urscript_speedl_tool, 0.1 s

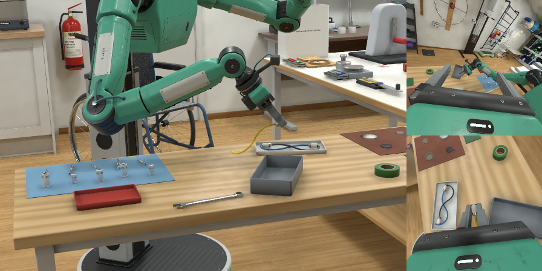R 192 418 1678, 61 79 7, 11 0 -99, 13. L 317 26 2026, -37 21 -91, -92 -24 32, 110. Camera 540, -1 26 97, 100 4 0

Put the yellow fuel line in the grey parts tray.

speedl(in_tool([0.024, 0.055, -0.046, -0.33, -0.01, 0.45]), a=5) # right
rq_move(255) # right
speedl(in_tool([0.000, 0.000, 0.000, 0.00, 0.00, 0.00]), a=5) # left
rq_move(0) # left
